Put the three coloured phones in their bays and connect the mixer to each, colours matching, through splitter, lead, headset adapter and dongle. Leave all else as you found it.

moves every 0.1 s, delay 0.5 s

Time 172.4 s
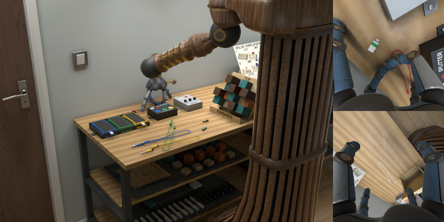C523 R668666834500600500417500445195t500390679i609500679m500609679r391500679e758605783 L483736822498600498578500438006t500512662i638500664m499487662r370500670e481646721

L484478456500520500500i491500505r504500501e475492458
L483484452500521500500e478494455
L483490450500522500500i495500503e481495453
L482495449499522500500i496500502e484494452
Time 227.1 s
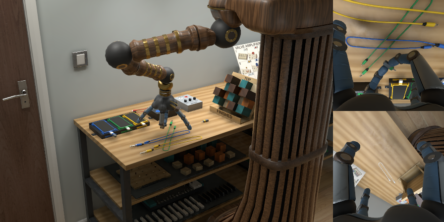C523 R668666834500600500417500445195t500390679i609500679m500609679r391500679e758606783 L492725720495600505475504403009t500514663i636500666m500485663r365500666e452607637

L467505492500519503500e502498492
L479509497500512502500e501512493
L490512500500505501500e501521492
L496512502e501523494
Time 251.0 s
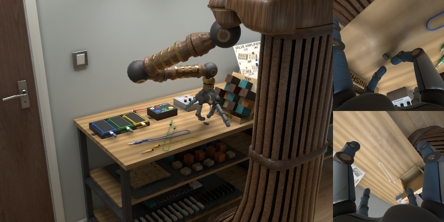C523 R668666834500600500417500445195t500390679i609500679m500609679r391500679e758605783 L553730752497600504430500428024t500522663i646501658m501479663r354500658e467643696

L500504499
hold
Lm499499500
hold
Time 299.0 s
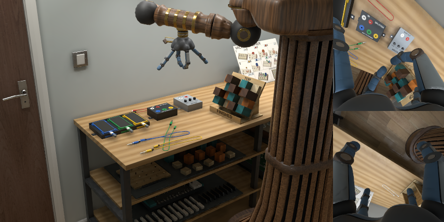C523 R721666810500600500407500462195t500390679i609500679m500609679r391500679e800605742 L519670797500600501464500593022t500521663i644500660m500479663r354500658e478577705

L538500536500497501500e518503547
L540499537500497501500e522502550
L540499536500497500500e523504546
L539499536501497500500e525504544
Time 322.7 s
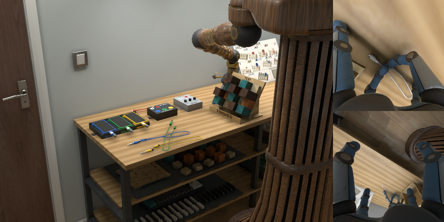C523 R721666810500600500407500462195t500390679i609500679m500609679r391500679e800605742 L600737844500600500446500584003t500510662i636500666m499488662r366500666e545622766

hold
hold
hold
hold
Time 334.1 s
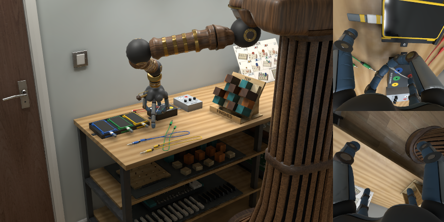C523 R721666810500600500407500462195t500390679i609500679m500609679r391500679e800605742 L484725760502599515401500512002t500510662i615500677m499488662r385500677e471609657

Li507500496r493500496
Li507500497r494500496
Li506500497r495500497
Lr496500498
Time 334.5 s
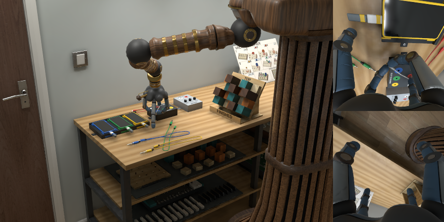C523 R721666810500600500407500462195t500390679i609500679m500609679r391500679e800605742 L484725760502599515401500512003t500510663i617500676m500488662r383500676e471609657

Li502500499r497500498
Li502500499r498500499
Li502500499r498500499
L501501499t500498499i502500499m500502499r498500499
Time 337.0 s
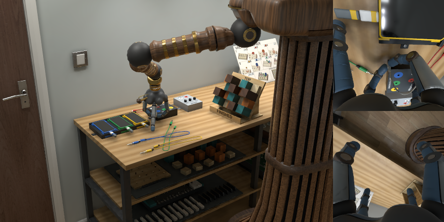C523 R721666810500600500407500462195t500390679i609500679m500609679r391500679e800605743 L484730763502599515401500512005t500512664i637500665m502488663r364500665e472613660

hold
Lt500492495m495506496
Lt500487491i496500502m495514490r503500502
L502500500t501483486i493500505m496521483r507500505
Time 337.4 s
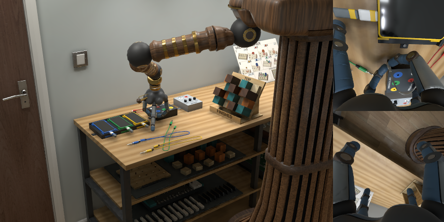C523 R721666810500600500407500462195t500390679i609500679m500609679r391500679e800605743 L484730763502599515401500512005t500513664i637500665m502488663r364500665e472613660

L502499499i492500505m496522482r508500505
L502498498i492500505m496522481r508500505
L502496497i492500505r508500505
L502492496i492500505r508500505
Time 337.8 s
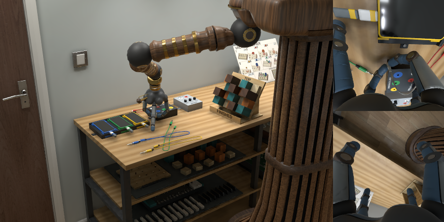C523 R721666810500600500407500462195t500390679i609500679m500609679r391500679e800605743 L484730763502599514401500512005t500512664i637500665m502488663r364500665e472613660

L502487497i491500504m499523480r508500505
L501483497i494500503m500523480r509500505
L500480499t501487490i496500502m501520483r509500504
L498481507498497502500i497500501r507500503
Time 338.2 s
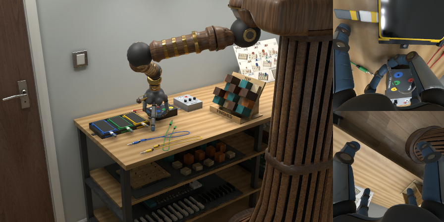C523 R721666810500600500407500462195t500390679i609500679m500609679r391500679e800605742 L484730762502599515401500512003t500510663i627500671m500488663r368500668e472613659

L495484516496492505500t500491493i496500502m501515488r506500503e497487529
L492489530493487509500i497500501m501516487r503500502e498488551
L490493541491483512500t500489491i499500500m501518485r501500501
L491498541492483513500t500487490m501520483
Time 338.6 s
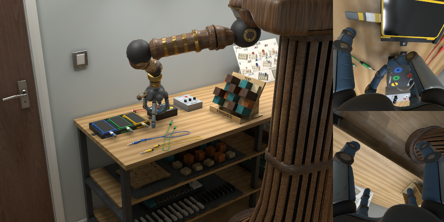C523 R721666810500600500407500462195t500390679i609500679m500609679r391500679e800605742 L485724761502599515401500512003t500510662i618500676m498487663r379500674e471610657

L492500533494486512500t500486488m501522480
L495503519496491508500t500485488i501500500m501523480
L498504507498496504500m501523479
L499505501t500487489m501521481
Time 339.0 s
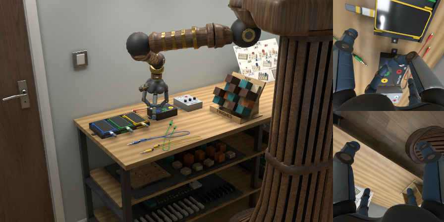C523 R721666810500600500407500462195t500390679i609500679m500609679r391500679e800605743 L482718771491599507400491498003t500510663i615500678m498487663r385500678e470605669

L499504499501500501500t500491493i498500501m502516487r502500501
Lt500494496i497500501m502512491
L500500499t500494495i499500500r501500500
Lt500493495
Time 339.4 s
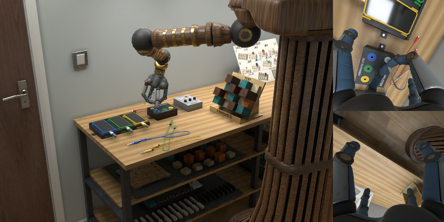C523 R721666811500600500407500462195t500390679i609500679m500609679r391500679e800606742 L478719783477597495405476481003t500510663i615500677m498487663r385500677e474606693

Li502500499r499500499
hold
hold
hold
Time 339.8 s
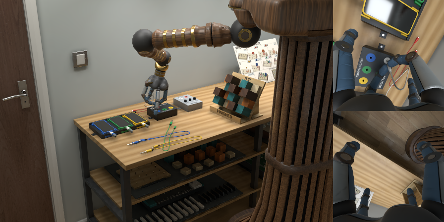C523 R721666810500600500407500462195t500390679i609500679m500609679r391500679e800606742 L478720783476597495405475481004t500511663i613500678m500487663r386500678e474607694

hold
hold
hold
L500501498
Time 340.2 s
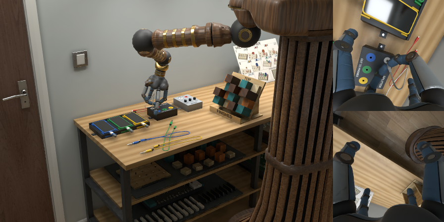C523 R721666810500600500407500462195t500390679i609500679m500609679r391500679e800606742 L478720783475597495405475481004t500511663i615500677m500487663r386500677e474607694

L500503498501500500500
L499504498
L499504498501501500500
L500503499
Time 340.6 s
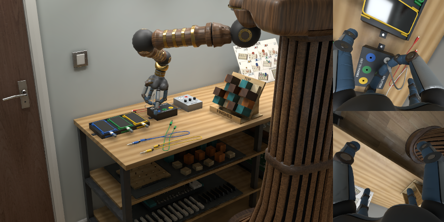C523 R721666810500600500407500462195t500390679i609500679m500609679r391500679e800606742 L478720783475597495405475481004t500511663i615500677m500487663r386500677e474607694

L500502499
L500502499
L500502499
Lt500492494m499513489r499500500
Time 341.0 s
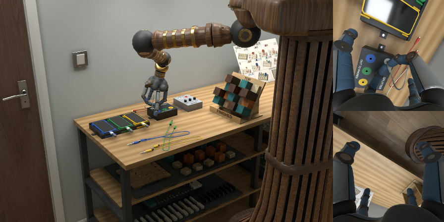C523 R721666810500600500407500462195t500390679i609500679m500609679r391500679e800606742 L478722783475597496405475481004t500511663i615500677m500487663r386500677e474608693

Lt500491493m499515487
Lt500489491m499517485
Lt500488491m500520484
Lt500486489m500523480
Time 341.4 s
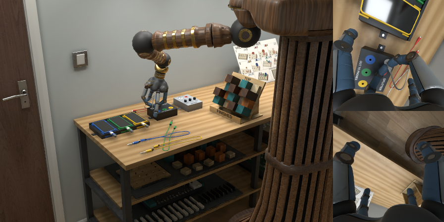C523 R721666810500600500407500462195t500390679i609500679m500609679r391500679e800606742 L478723783475597497405475481004t500511663i615500677m500488663r386500677e474609693

L501501500m500524479
hold
L502502501e502500507
L502502501
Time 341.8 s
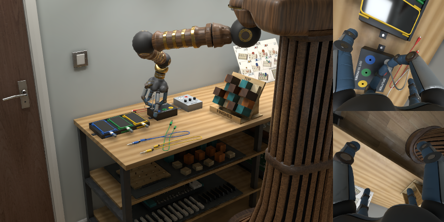C523 R721666810500600500407500462195t500390679i609500679m500609679r391500679e800606742 L478723783475597497405475481004t500510663i615500677m500487663r384500677e474609693

L503502502
L503501502501500499500
L502501501505500497500
L502501500508501495500
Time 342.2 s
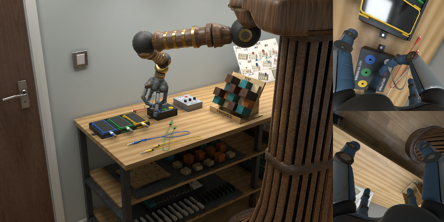C523 R721666810500600500407500462195t500390679i609500679m500609679r391500679e800606742 L478723783475597497405475481003t500510663i615500677m500487663r384500677e474609693

L501502499509502494500
L501502498510502493500
L501502497510501493500
L500503497510501493500m497524478
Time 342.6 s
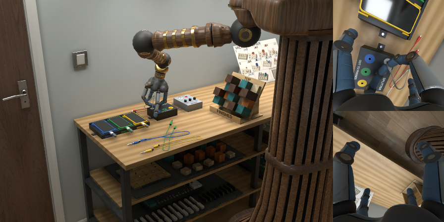C523 R721666810500600500407500462195t500390679i609500679m500609679r391500679e800605742 L478723784476597498405476481003t500511663i615500677m501488663r384500677e475608694

L500503497510501493500
L500503496510500494500
L500503497506500496500
hold
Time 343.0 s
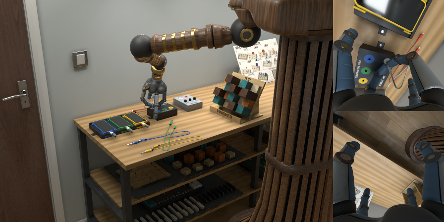C523 R721666810500600500407500462195t500390679i609500679m500609679r391500679e800605742 L478723784485598512403487480003t500510663i615500677m502488663r384500677e473611683

hold
hold
L501504499t500484487i502500500m501528473r499500499
L501506498t500477479i502500499m501535460
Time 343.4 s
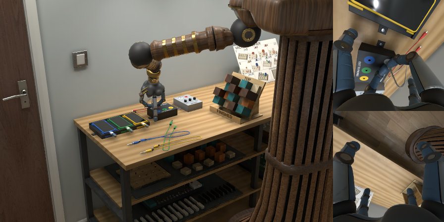C523 R721666810500600500407500462195t500390679i609500679m500609679r391500679e800605742 L478724783494597525402499480003t500510662i615500677m499487663r384500677e472616670

L501507498t500476478i501500500m501536458
L501508498i499500500
L501509498r501500501
L501510499
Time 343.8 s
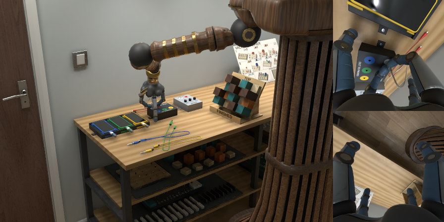C523 R721666810500600500407500462195t500390679i609500679m500609679r391500679e800605743 L478724783495597525402500480003t500510662i615500677m499487663r384500677e472616669

L501510499
L501509499
L501509498t500476476m501536461
hold
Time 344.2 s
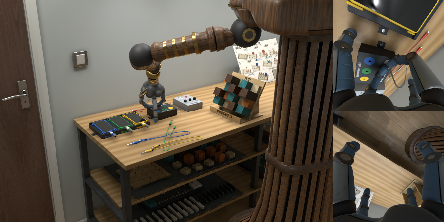C523 R721666810500600500407500462195t500390679i609500679m500609679r391500679e800605742 L478725783494596526402500480003t500510662i616500677m499487663r384500676e472617668

hold
L501504498t500487489m501522482e500500504
L501501498t500500501m500501500e499496504
L501500499t500501500m500499500
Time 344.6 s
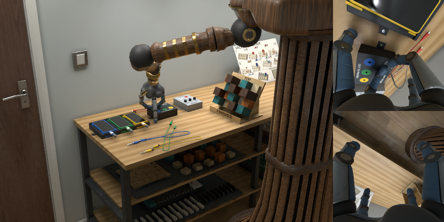C523 R721666810500600500407500462195t500390679i609500679m500609679r391500679e800605743 L478725783494596526402500480003t500510662i615500677m498487663r385500677e473618668

Lt500502500m500498500
Lt500502499m500498499
Lt500503500m500498500
Lt500510500i513500494m501492500r487500493
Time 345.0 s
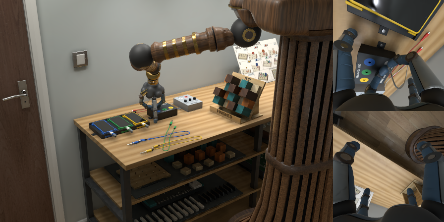C523 R721666810500600500407500462195t500390679i609500679m500609679r391500679e800606743 L478725783494596526402500480003t500510662i615500677m498487663r385500677e472617669

Lt500510501i517500491m501493500r483500491
Lt500507501i517500490m501495500r483500490
Lt500502501i516500489r484500489
Li514500489r486500489
L500497499i511500492r489500491
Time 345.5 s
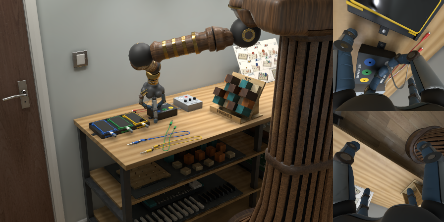C523 R721666810500600500407500462195t500390679i609500679m500609679r391500679e800605742 L478726783495597525402500480010t500514662i616500677m498484663r384500677e472617669

L500494499r493500495
L500487499i503500498
L500479499
L500471499
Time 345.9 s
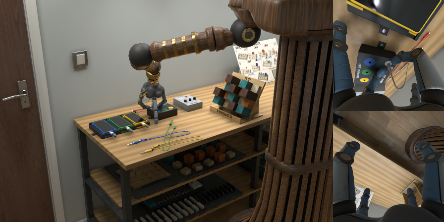C523 R721666810500600500407500462195t500390679i609500679m500609679r391500679e800605742 L478725783495597525402500480025t500522663i637500665m499478663r363500665e472616669

L501466500500499499500
L504467503499495498500e497481506
L506471508497490497500
L512478514494482495500
